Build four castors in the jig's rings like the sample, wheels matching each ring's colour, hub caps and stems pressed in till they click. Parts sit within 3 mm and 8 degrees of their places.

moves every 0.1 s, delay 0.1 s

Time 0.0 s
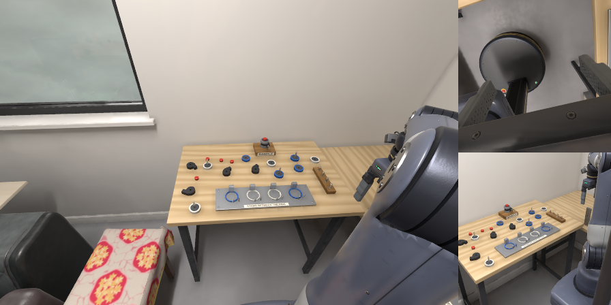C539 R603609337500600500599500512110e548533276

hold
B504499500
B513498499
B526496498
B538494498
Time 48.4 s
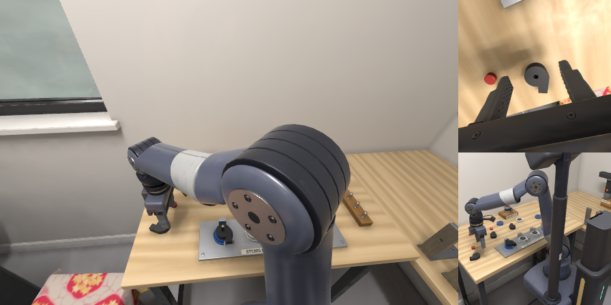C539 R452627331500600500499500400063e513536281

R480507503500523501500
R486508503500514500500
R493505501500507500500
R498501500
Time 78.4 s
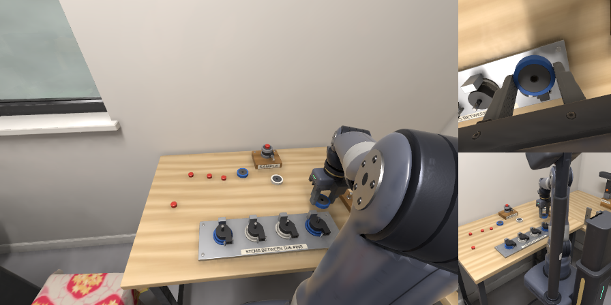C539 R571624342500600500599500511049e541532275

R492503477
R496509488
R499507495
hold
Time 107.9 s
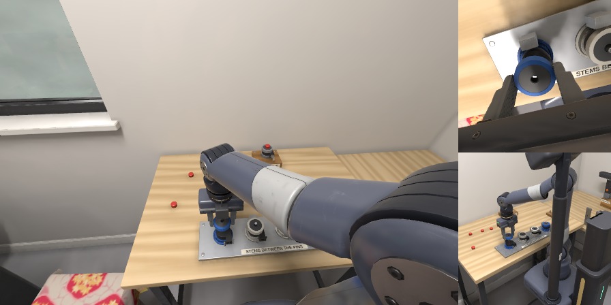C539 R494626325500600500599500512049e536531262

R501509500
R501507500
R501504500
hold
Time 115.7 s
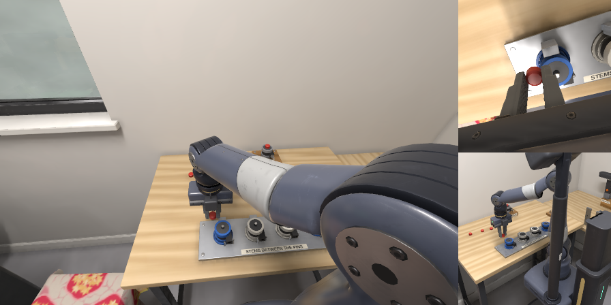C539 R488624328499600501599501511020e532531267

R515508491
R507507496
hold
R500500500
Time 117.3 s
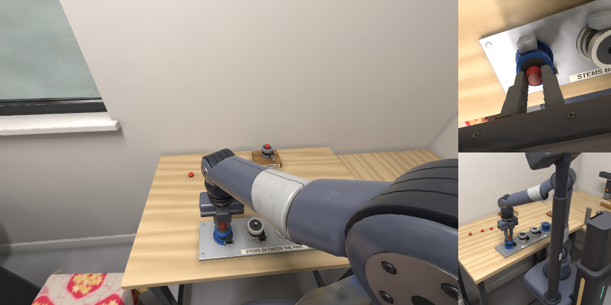C539 R494630325500600500599500512020e535531263

R501501500
hold
hold
R500501500
R500503500499500500510
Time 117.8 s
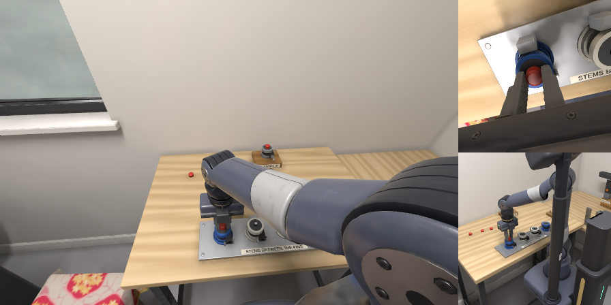C539 R494630325500600501599500512020e535531264

hold
hold
R501500500
R501499500
R501493500
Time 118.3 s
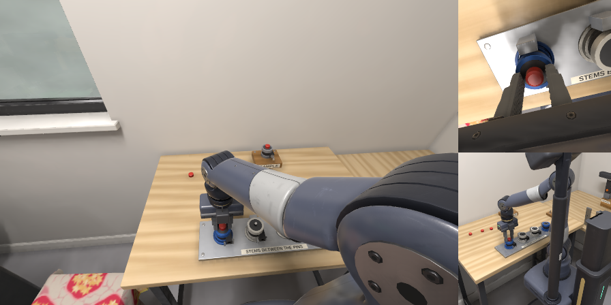C539 R494631325500600500599500512030e534531265

R501488500
R501491499
R500497500
hold
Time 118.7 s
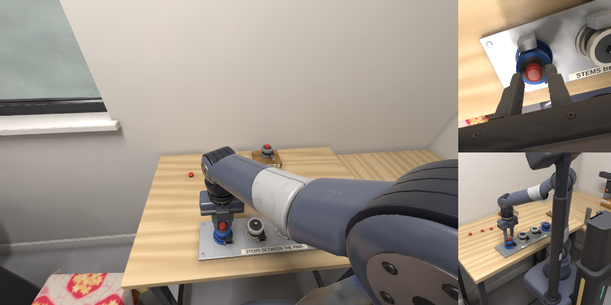C539 R494628325500600500599500512030e535531263

R500500500500500500477
hold
hold
hold
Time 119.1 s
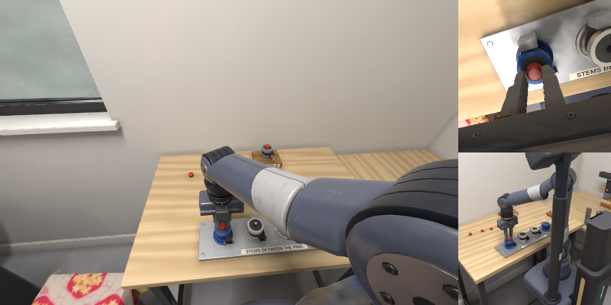C539 R494628325500600500599500512016e535531263

hold
hold
R501500500
R501502500
R501505500
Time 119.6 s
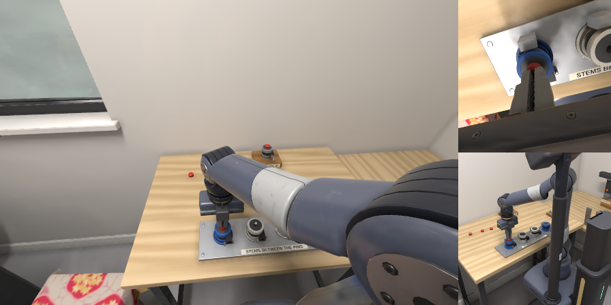C539 R494628325500600500599500512005e535531263

R501507500
R500509500
R500511500
R500513500500500500500
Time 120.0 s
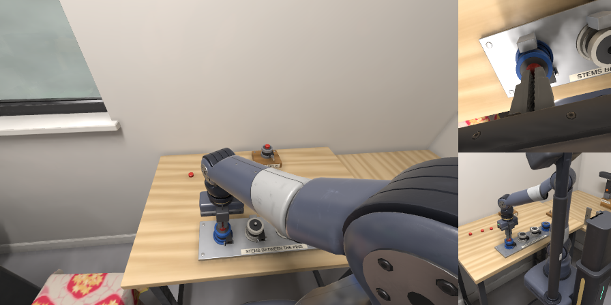C539 R494629325500600500599500512005e535531264

R501514500
hold
hold
R500504500
R499495502499500500533
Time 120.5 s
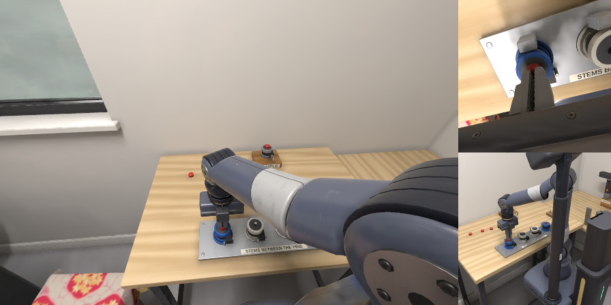C538 R494629326499600500599500512005e535531264

R493489514500500500500
R486486529
R479492540
R476499545
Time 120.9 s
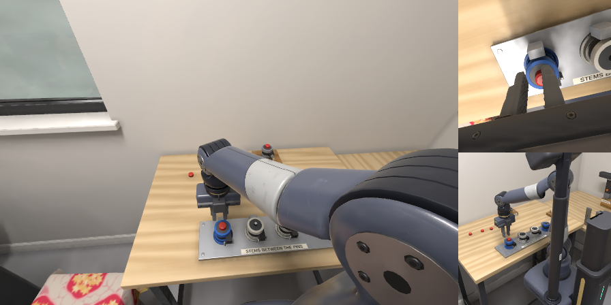C539 R491625331500600500599500512025e532531268

R475503548
R475503549
R475503548
R475504548
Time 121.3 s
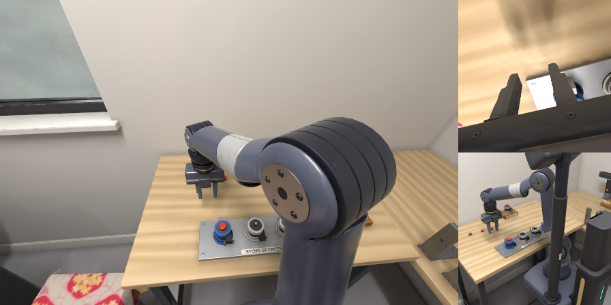C539 R479625351500600499599500512038e521535286

R475504549501501500500
R475504548
R475504548
R476506546
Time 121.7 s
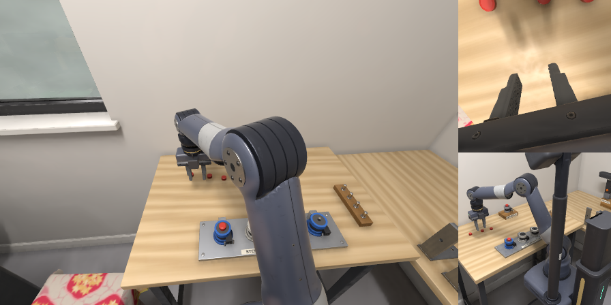C539 R467627373500600500599500511038e510545304

R479513541
R483519534
R489520521
R495517509
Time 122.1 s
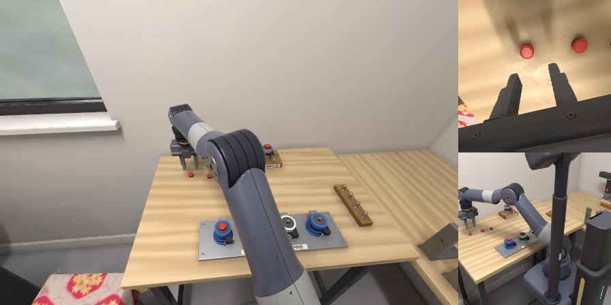C539 R458633390501600500599499511038e501561319

R499509502
hold
hold
hold
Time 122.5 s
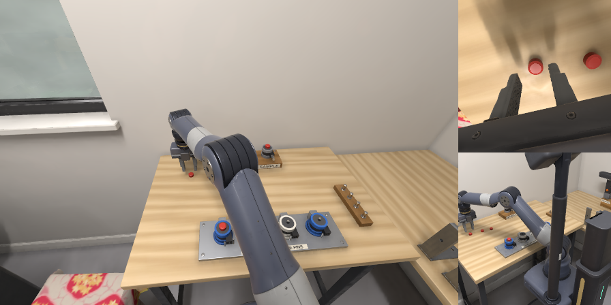C539 R456638393500600500599500511038e499564322

hold
hold
R501498498
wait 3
R502507499
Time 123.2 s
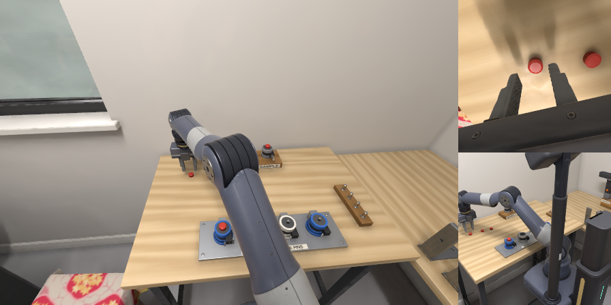C539 R456637393500600500599500511038e499564322

R503515499
R502517499
R501515499
R501509499500500501500
